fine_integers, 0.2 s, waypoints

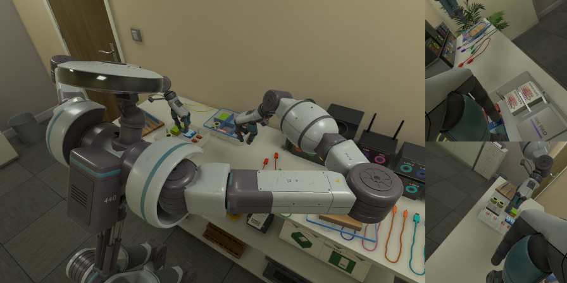R 551 -158 204, 1 0 -100, 0 100 0, 2, tips 21 42 153, 24 74 155, 9 54 93. L 580 242 90, 0 -1 -100, -1 100 -1, 12, tips 21 -35 153, 24 -79 155, 9 -55 79. Base. Camera -226 -562 943, 61 46 -65, 57 -82 -5
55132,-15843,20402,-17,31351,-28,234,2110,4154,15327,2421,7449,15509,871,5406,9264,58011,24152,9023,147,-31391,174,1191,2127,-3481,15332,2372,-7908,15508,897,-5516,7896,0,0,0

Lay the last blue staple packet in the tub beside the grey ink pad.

55096,-15814,20399,-1,31343,-20,240,2118,4131,15332,2422,7453,15508,872,5407,9276,58073,24232,8323,151,-31388,164,0,2228,-4525,15077,2507,-6875,15228,896,-5518,7887,-14,18,-1
